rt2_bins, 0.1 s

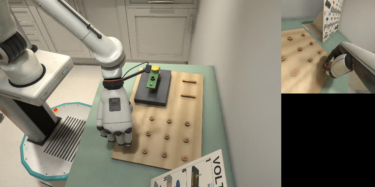R 639 -157 38, 0 -1 -100, 38 -92 1, 7, tips 22 48 177, 26 91 178, 5 62 105, -14 57 94, -30 56 85. Camera 829 -446 670, -25 59 -77, 94 33 -5

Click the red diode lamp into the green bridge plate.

0 128 128 128 128 128 128 250 128 129 128 128 128 128 128 128 128 128 128 128 128 128 128
